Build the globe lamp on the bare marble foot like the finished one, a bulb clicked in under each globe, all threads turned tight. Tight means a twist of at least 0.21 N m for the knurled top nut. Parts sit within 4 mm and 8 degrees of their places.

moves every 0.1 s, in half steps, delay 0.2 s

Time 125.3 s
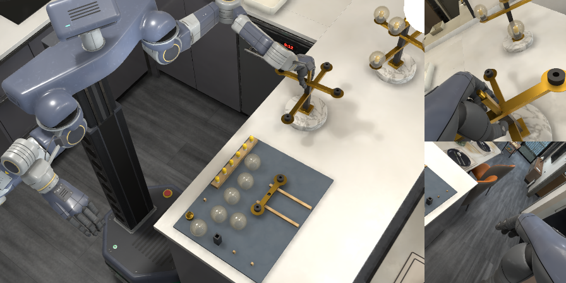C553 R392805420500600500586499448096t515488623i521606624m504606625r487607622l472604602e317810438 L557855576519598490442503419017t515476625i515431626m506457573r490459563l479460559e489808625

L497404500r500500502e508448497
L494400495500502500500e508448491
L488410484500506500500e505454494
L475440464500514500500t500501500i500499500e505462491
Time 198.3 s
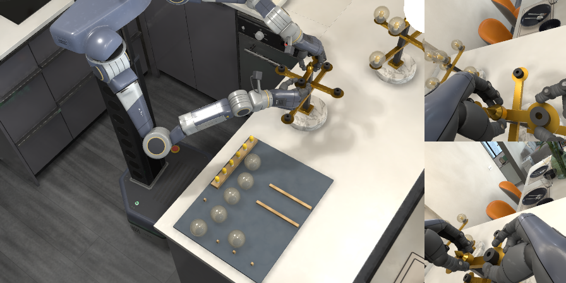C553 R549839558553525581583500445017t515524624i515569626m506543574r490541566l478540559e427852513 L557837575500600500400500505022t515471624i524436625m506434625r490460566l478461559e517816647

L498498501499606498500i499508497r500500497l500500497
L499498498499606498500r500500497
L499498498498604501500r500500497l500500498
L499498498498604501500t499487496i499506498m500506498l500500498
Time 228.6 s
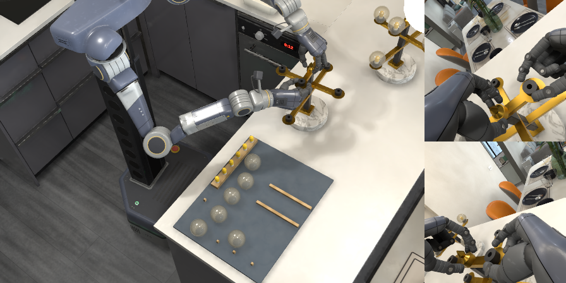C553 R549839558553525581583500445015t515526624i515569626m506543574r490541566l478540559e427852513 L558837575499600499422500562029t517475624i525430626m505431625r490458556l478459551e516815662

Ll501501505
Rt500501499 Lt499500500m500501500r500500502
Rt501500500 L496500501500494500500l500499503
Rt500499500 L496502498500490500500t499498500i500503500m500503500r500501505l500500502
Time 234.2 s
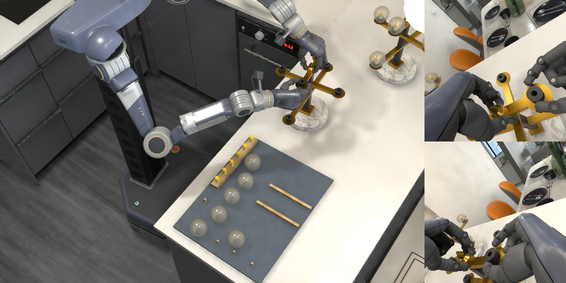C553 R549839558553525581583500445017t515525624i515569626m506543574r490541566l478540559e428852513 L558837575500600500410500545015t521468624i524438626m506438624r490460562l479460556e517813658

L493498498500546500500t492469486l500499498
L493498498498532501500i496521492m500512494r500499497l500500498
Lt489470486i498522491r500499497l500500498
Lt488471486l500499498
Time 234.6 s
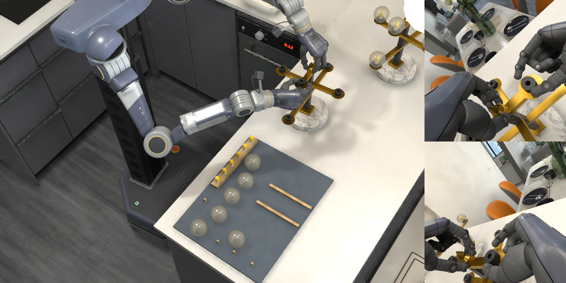C553 R550839558553525581584500445019t515523624i515569626m506543574r490541566l478540559e428852513 L558837575500600500429500571014t526467623i523436626m505440624r490460559l479460554e516815662

Rt500503500 L493498498500502500500t487471486r500499498
Rt500504500 Lt488474489i497518494m501510495r500499499
L493496498t494489497i498508498m501504498
Rt500506499 Lt501500500i499499500m500499500r500501501l500501501
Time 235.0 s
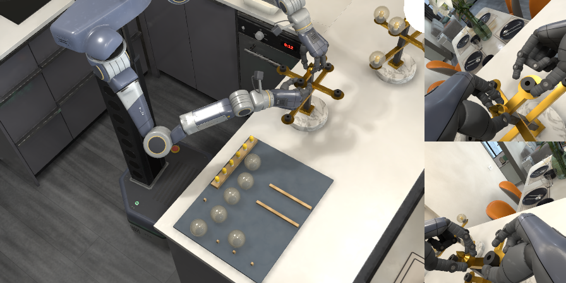C553 R550839558553525581584500445020t515521625i515569626m506543574r490541566l478540559e427852513 L558837575500600499431500573013t525467623i525437626m504439624r490458556l478459551e516816663

L493494498t500502500i499498500m500498500
Rt500506499 Lt500503500i500498500m500497500
Rt500506499 Lt499504500i500497500m500497500
L496498498t496509500i500492499m500491500r500500503l501500502
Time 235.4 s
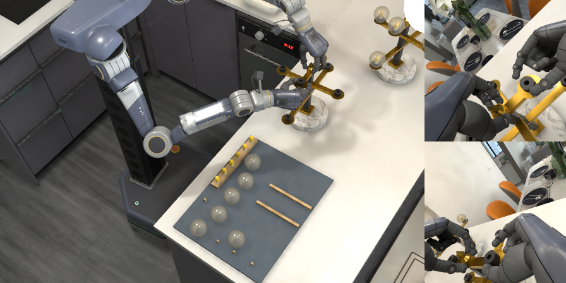C553 R549839558553525581583500445019t515523625i515569626m506543574r490541566l478540559e427852513 L558837575499600499432500573018t526468624i524434626m504437625r490459557l478460552e516816663

Lt493509501i499493499m501489500r500500504l500500503
Lt493506500i499496499m502492500l500501502
Lt494503500m502499500r500500502l500500502
Li500501500r500500502
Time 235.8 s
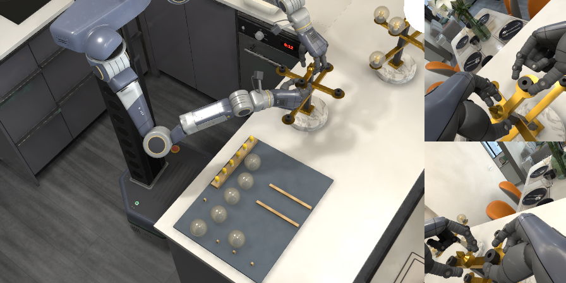C553 R549839558553525581583500445016t515525624i515569626m506543574r490541566l478540559e428852513 L558837575499600499432500573036t520477624i524427625m505426625r490460561l478460555e516816663

Lr500500502l501500502
L497498500500498500500t499498500i500502500m500501500r500500504l501501504
L497500500500466500500t499494500m500502500e505484491
Rt500502500 L496500498500426500500t499500500m500501500
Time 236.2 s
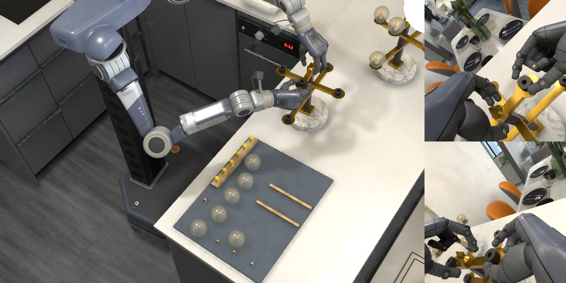C553 R549839558553525581583500445016t515526624i515569626m506543574r490541566l478540559e428852513 L558837575499600499432500573037t516479624i524427625m506427625r490460563l479460557e516816663

L496500498502404499500t500493499i500504500m500503500
Rt501501500 L498500497502398499500t500500501i500501500m500501500
Rt501500500 L499498496500398500500t500497500i500501500m500502500e510474414
L499498498500400500500t501487497i499507499m500507499r500500498l500500498
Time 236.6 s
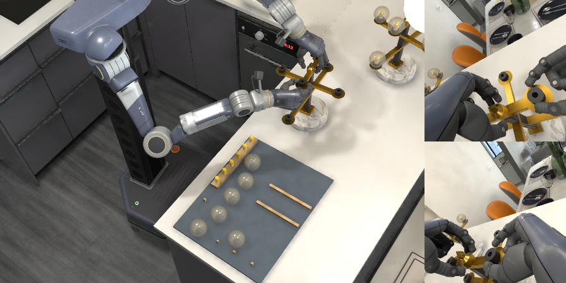C553 R549839558553525581583500445015t515527624i515569626m506543574r490541566l478540559e428852513 L558837575499600499404499527029t515474624i523430625m506429625r490460566l479461560e517812657

Rt500499500 L497498500502432499500t500496500i500504500m500504500r499500500l500500501
L497500500502472499500t500503501i500504501m500503501r500500501l500500501
Lt502497499i500501499m500503499r500500501
Rt500499500 Lt503481494i499508498m500508497r500500498l500500498
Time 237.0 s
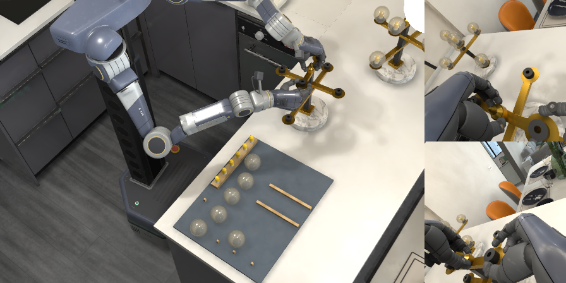C553 R549839558553525581583500445016t515525624i515569626m506543574r490541566l478540559e428852513 L558837574500600499405500469022t514471624i523434625m506432625r490460565l479461559e518808641

Lt504469488i498513495m499514494r500500497l501500497
L497498500500502500500t504468486i498514495m499515493r500500497
L497498500500516500500t504468486i498516494m499516493r500500497l501499497
L498498501500534500500t504468486i498517494m500516493r500500497e501504534
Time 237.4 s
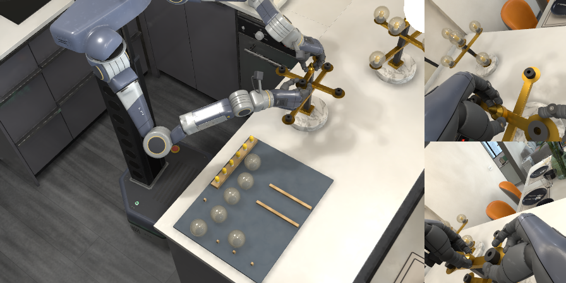C553 R549839558553525581583500445017t515525624i515569626m506543574r490541566l478540559e428852513 L558837574500600499405500468018t515468623i523436625m506435624r490460564l479461558e518808640

L498498501500544500500r500500497l500500498
L497498500500548500500m501515494r500500497l500500498
L496498498500548500500t499468485m500513494l500500498
L495498496500548500500t497468485r500499497l500499498e498504540
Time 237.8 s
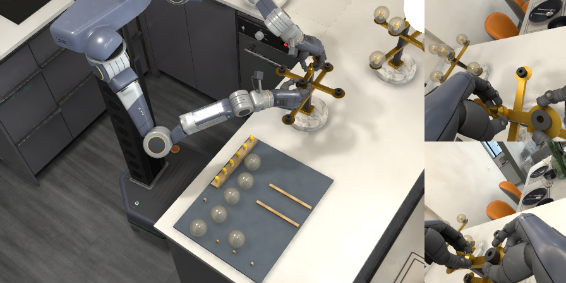C553 R549839558553525581583500445017t515524624i515569626m506543574r490541566l478540559e428852513 L558837575500600500400500493017t519468624i523435625m505437624r490460560l479460555e519809646

L495498496500548500500
L497498502500546500500t495471487i499514495l500499498
L497498502497530500500r500499499
Lt493472487i498514495m501514494l500499499
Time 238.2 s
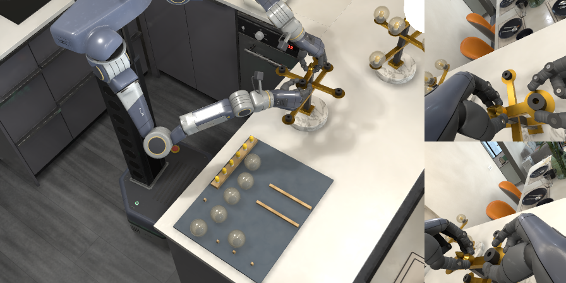C553 R549839558553525581583500445017t515524624i515569626m506543574r490541566l478540559e428852513 L558838574500600500404500528013t521466623i523438624m505437624r490459557l479459552e518811655

Lt492472487r499499499
Lt491472487r499499499
L498498501500502500500
L498498501500516500500t490472487
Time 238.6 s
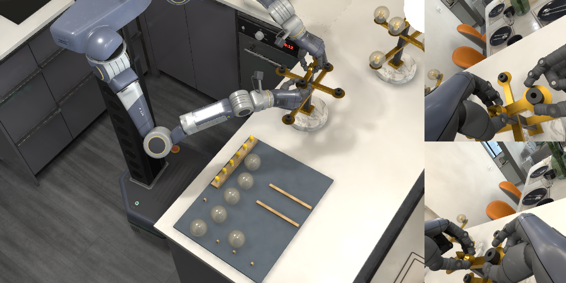C553 R549839558553525581583500445017t515524624i515569626m506543574r490541566l478540559e428852513 L558838574500600499407500536013t522465623i523438624m505437624r490458556l478458551e517812658

L498498501500530500500
L498498501500538500500t489472487r500499500
L498498504500540500500t487472487
L497498502500528500500
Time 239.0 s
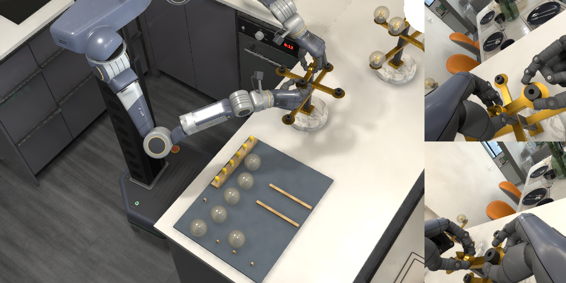C553 R549839558553525581583500445017t515524624i515569626m506543574r490541566l478540559e428852513 L558838574500600500413500549012t522465623i523438624m505437624r490457556l478458551e517813659

L498498501498512501500
Le500496503
Lt484473486i499515494
hold
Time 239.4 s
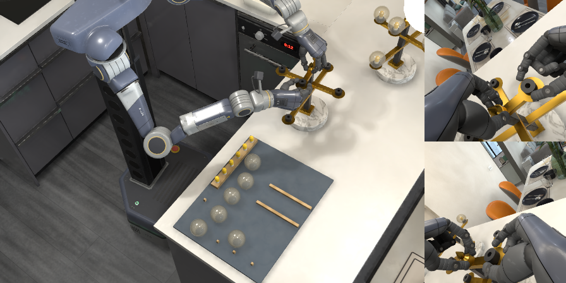C553 R549839558553525581583500445017t515524624i515569626m506543574r490541566l478540559e428852513 L558838575500600499421500562011t525464623i523438625m504438624r490457556l478458551e516815662

hold
L496498501501490502500
L496498501501474502500t491476489i498512496m501512495
L497496500500466500500t494490497i499505499m501505498
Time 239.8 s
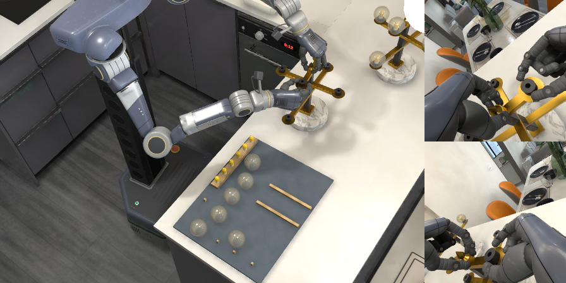C553 R549839558553525581583500445017t515524624i515569626m506543574r490541566l478540559e428852513 L558838575500600499420500561011t525464623i524438624m504438624r490457556l478458551e516814662

L497494502500464500500t501500500i500499500m500501500
L497494502500476500500t502501500i500498500m499499500
Lt502502499i500497499m499498499
Lt501503499i500496500m500497499
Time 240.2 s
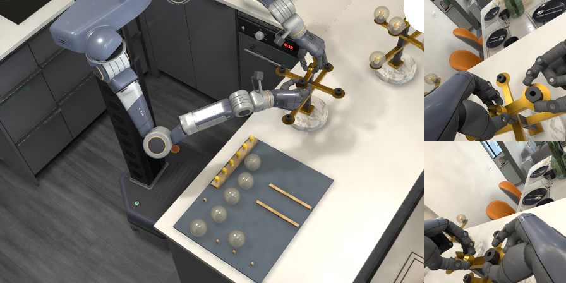C553 R550839558553525581583500445017t515524624i515569626m506543574r490541566l478540559e428852513 L558837574500600500408500538016t524466624i524436625m504435625r490457556l478458551e517812658

Lt496509500i500493500m501494500r500502503l500501503
Lt493509501i500495501m502496501r500501503
Lt493506501i500498501r500502506l501502506
Lt495503501r500500504l500501503
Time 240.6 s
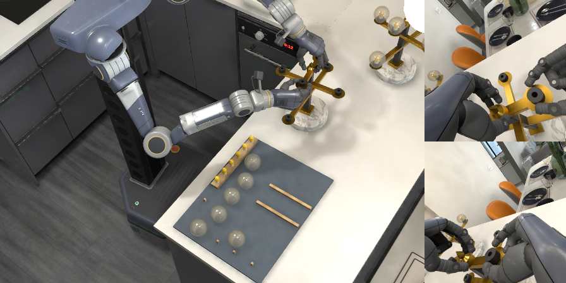C553 R549839558553525581583500445017t515524624i515569626m506543574r490541566l478540559e428852513 L558837575500600500407500538027t523472623i524431625m505431624r490458558l478459553e517812658

Lt497501500r500500504l500500503
L498498501500514500500t498501500r500500502l500500502
L498500501500552500500i500499500r500500502e494510525
L500502503500584500500r500500502l501500501
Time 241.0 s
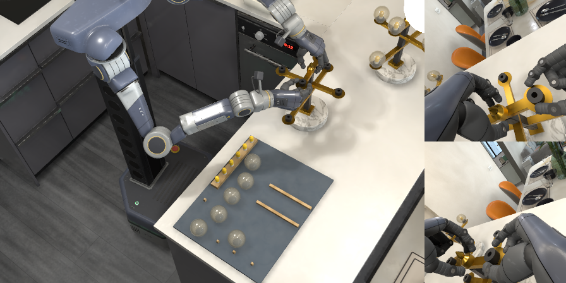C553 R550839558553525581583500445017t515524624i515569626m506543574r490541566l478540559e428852513 L558837574500600500408500539032t516477624i524430625m506430625r490459563l478460557e517812658

L500500503498594501500l501500501
L500500503498596501500t499500500r500501501
L500498500499598498500l500501501
L499500498499598498500
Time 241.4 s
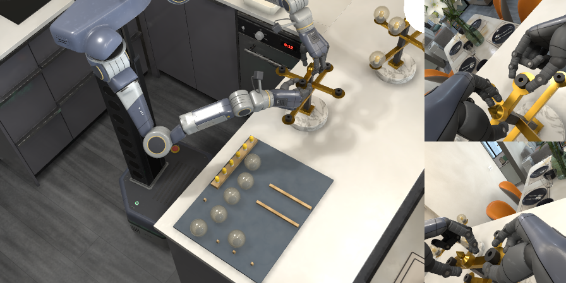C553 R549839558553525581583500445017t515524624i515569626m506543574r490541566l478540559e428852513 L558837575498600500446499584033t516477624i524429625m506430625r490459565l479460559e516815663

L499500498500598500500e514470439
L498498497499582498500t500499500i500501500
L499496498499544498500t501489498i499506499m500505499r500500499l501500499
R496498501 Lt500496500i500505500m500504500r500500501l501500500
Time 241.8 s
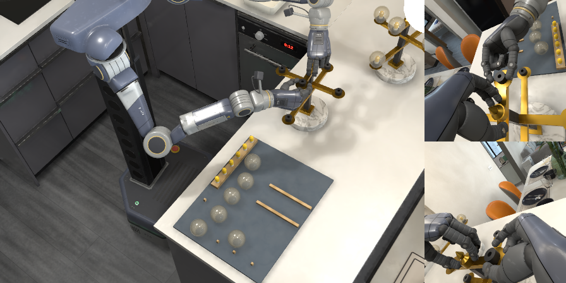C553 R550839558553525581583500445017t515524624i515569626m506543574r490541566l478540559e428852513 L559837574499600500521500598033t515477624i524429625m506430625r490460566l478461560e518812651

L497500502502502499500t500498500i500505500m500504500r500500501
Lt500504501i500504501m500503501
Li500505500m500504500
L497498500i500501499m500505500
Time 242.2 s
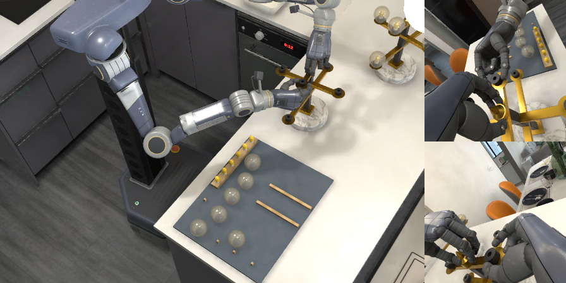C553 R549839558553525581583500445017t515524624i515569626m506543574r490541566l478540559e427852513 L559838575499600500527500596023t515473624i524435625m506434625r490460566l479461560e518811650

Li500500499m501505500
L497498502500492500500m501505500
L497498502500474500500t500494499i500502500m500502499
L495500504500458500500t501481495i499508498m499507496r500500497l500499498
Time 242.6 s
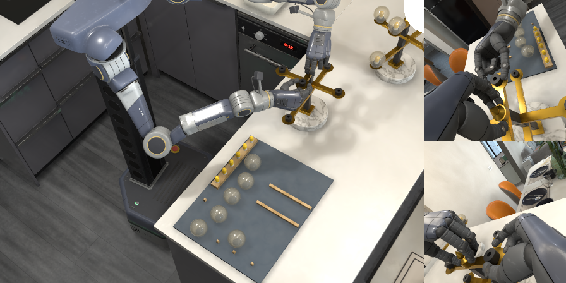C553 R549839558553525581583500445017t515524624i515569626m506543574r490541566l478540559e427852513 L559837574499600501526500597023t515476624i524436625m506439626r490460566l479461560e518811649

L496500505499452498500t503470490i498514496m499513493l500500497
L497498502499452498500t504472490i498514495m499513493r500500497l501500497
L496498501500452500500t506471488i497515494m499515492r500500497l501499497e495504529
L496498501500452500500t508472488m499516492r500500497l501499498
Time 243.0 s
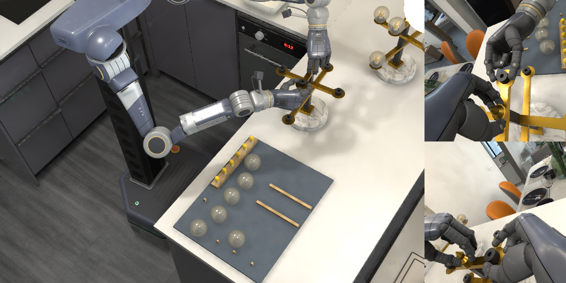C553 R549839558553525581583500445017t515524624i515569626m506543574r490541566l478540559e427852513 L559838575499600500496500600016t512470623i524438625m506439625r490460564l479461557e517815656

L498498501500452500500t511472489r500500497l500500498
L498498501500460500500t514472489r500500497l500500498
L500498503500476500500
Lt518472488m499518491r500499497l500499498
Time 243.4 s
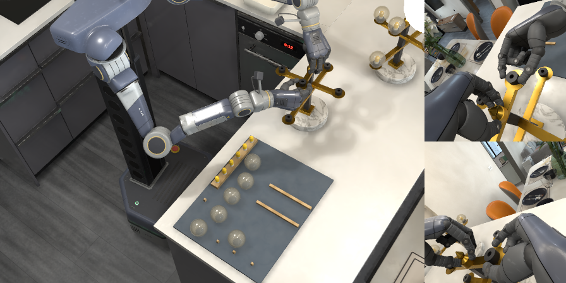C553 R549839558553525581583500445017t515524624i515569626m506543574r490541566l478540559e428852513 L558838574499600500463500593014t506469623i524441624m507439625r490460560l479460554e516816662

Lt520471488
hold
L498496504500492500500t521471488r500499499l500499499
L498498504500472500500
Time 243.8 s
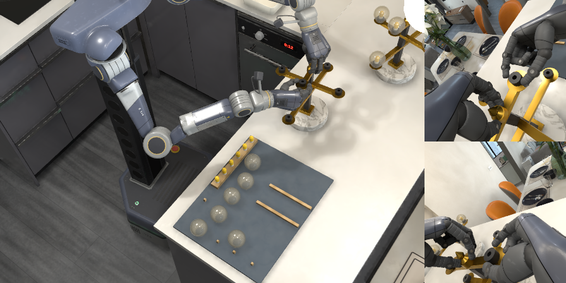C553 R549839558553525581583500445017t515524624i515569626m506543574r490541566l478540559e428852513 L558838574499600500457500590014t505469622i524441624m509438625r490459557l479459552e516816663

L500498503500456500500t523471488m496519491r499499499e501490504
L498498504500450500500t524470487i496513495m496520490r499499499
L499496506502456499500
L501496504502474499500t527467486i496516494m495525488
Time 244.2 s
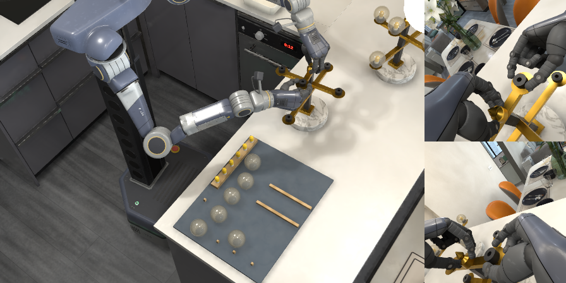C553 R549839558553525581583500445017t515524624i515569626m506543574r490541566l478540559e428852513 L558838574499600499440500580014t503468622i525442624m509438625r490458556l478458551e516815663

hold
Lt528466486i496516494m494526487r500499500
hold
hold
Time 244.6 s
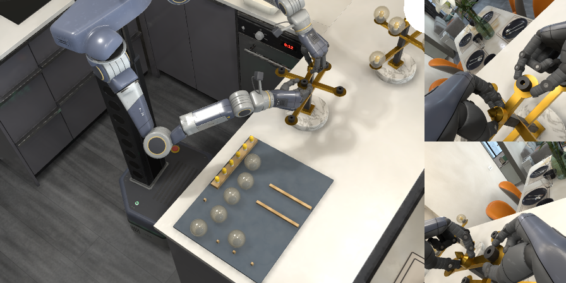C553 R550839558553525581583500445017t515524624i515569626m506543574r490541566l478540559e428852513 L559838574500600499429501571013t501468622i524443624m508438626r490458556l478458551e516814663

L494498502501496502500t513469489i496514494m498518492
Lt505484496i498507498m499509497
Ri501497499 L496496501t499500500i500501500m500500499
Lt501502500i501499500m500499500
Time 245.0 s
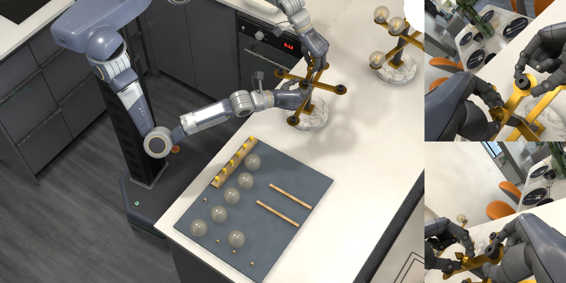C553 R550839558553525581583500445018t515524624i515571626m506544574r490541566l478540559e428852513 L559837575500600499428500570014t503469623i524442625m508439626r490457556l478458551e516814663

Ri500497499 Lt501503499i500498499m500498499
Ri500497499 Lt501503499i500496499m500497499
Lt505507501i500490500m500492499r500502502l500501502
Lt508509502i500486500m499490500r500501503l501502503
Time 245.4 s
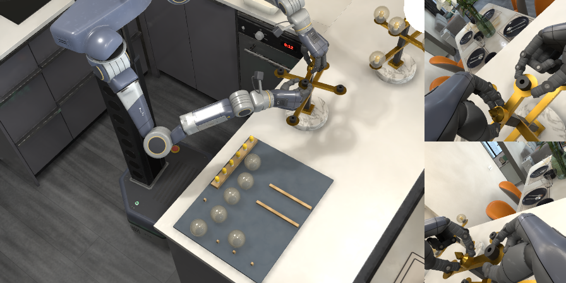C553 R550839558553525581583500445017t515524624i515570625m506544574r490541566l478540559e428852513 L559837575499600500428500569020t503473622i525440625m508436626r490457556l478458551e516814663

Lt509505502i499490500m499493500r500502507l501502505
Lt506501501i499496500
Lt504499501r500500504
L496498501500506500500t503497500i500503500m500502500r500500504l500500504
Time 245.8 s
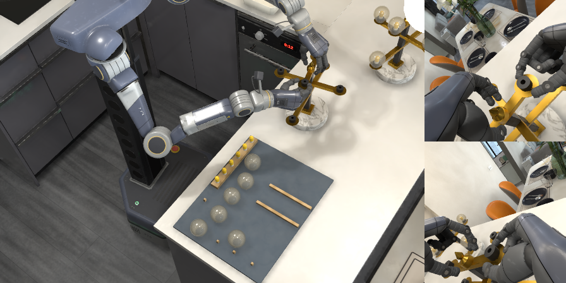C553 R550839558553525581583500445017t515524624i515569625m506544574r490541566l478540559e428852513 L559837575499600500428500569039t512481624i524426625m507427625r490459562l479461555e516814663

L496498501500540500500t502492499i499502500m500503499r500500502l500500503
Ri499498500 L497500502500576500500t501498500i500502500m500502500r500501502
L498500504500592500500t501493499i500502500m500503499r500500499
L497500502500596500500t500502500i500501500m500500501r500500501e509492463
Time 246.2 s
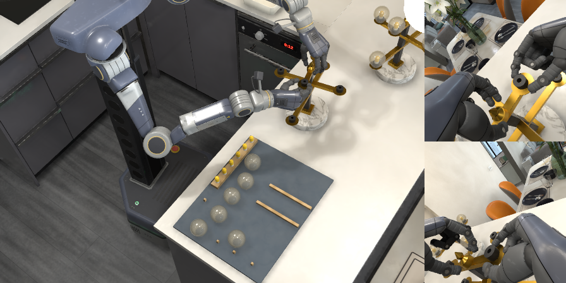C553 R549839558553525581583500445017t515524624i515569625m506544574r490541566l478540559e428852513 L558837575499600500443499582031t515475624i524428625m507429625r490459566l478461559e516814663

Ri500499500 L497500500500598500500
L497498500499590498500t499501500i500502500m500501500
L496498498499556498500t500494499m500503499r500500499
Ri500501500 L497498500499520498500t500498501m500504500
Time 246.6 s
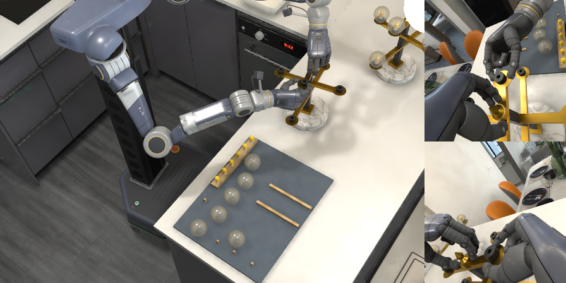C553 R550839558553525581583500445016t515524624i515568625m506543574r490541566l478540559e428852513 L559837575499600500518500598031t515476624i524430625m507430626r490460567l478461560e518812653

Lt500498500i500504500m500504500
Lt500503500m500504500
Lt500503500i500504500m500505500
L497500500i500501500m500505500r500500501
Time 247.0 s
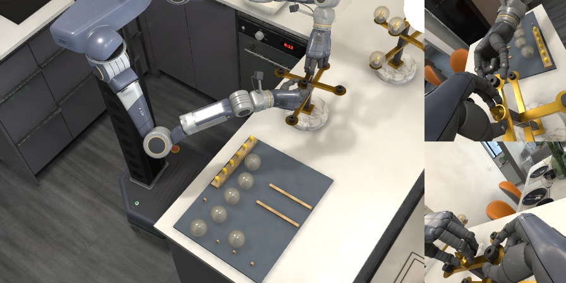C553 R549839558553525581583500445017t515524624i515569625m506544574r490541566l478540559e428852513 L559837575499600500527500596024t515473624i524434625m507434625r490460566l478461560e518811650

Lt500495499i500501499m500502499r500500501
L497500502500498500500t501482496i499506498m499506497r500500498l501500498
L497500502500480500500t503472490i498512496m499511494r500500497
L497498502500462500500t503470488i498514495m499514493r500500497l501500497e496510531
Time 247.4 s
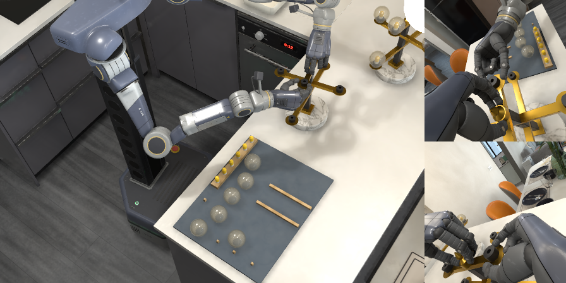C553 R549839558553525581583500445017t515524624i515569625m506544574r490541566l478540559e428852513 L559837575499600500527500596022t515473624i524436624m507437625r490460566l478461559e518812650

L497498502500454500500t504470488i498515495m499515493r500500497
L497498502500452500500m499516493r500500497l501500498
L496498501500452500500t507475491i497513496m500515494r500500497l500500498
L496498501500452500500t508480493i497510497m500512495r500500497l500500498
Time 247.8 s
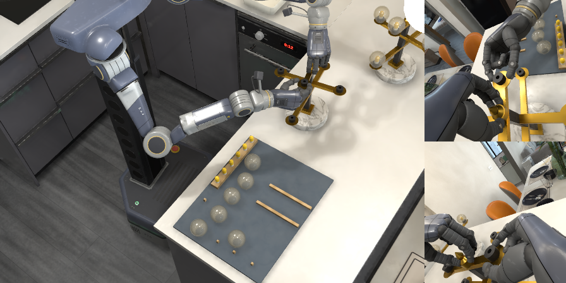C553 R549839558553525581583500445017t515524624i515569625m506544574r490541566l478540559e428852513 L559837575499600500500500600017t511469623i524437624m506437625r490460562l479461556e517814657

L496498501500452500500l500500498e497494522
L496498501500454500500t511477492i498512496m499513494r500499497l500499498
L496496501502472499500t512474490i498513495l500499498
Lt514473489i498514495m499514493
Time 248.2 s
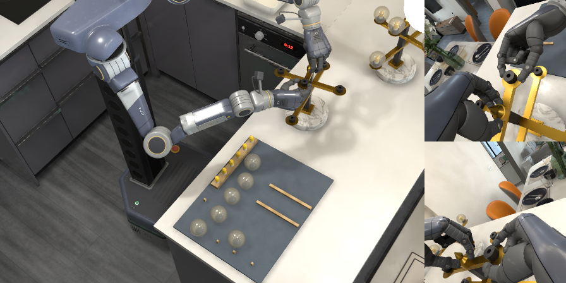C553 R550839558553525581583500445017t515524624i515569625m506544574r490541566l478540559e427852513 L559838576499600499465500594015t509468622i523438624m506439624r490460559l479460553e516815663

L494498499500498500500r500499499l500499499
Lt515473489i497514495l500499499
L494496499500496500500
L494496499502478499500t516473489r499499499
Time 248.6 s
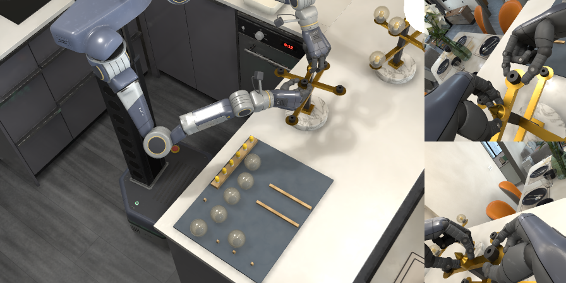C553 R550839558553525581583500445017t515524624i515569625m506544574r490541566l478540559e428852513 L559838576499600499457500590013t508467622i525439624m506439624r490459557l478459552e516815664

L493498500502460499500
L494498502500452500500t518473488i496514494r499499499
L494496502500454500500
L494496502500470500500t522473489m500515493
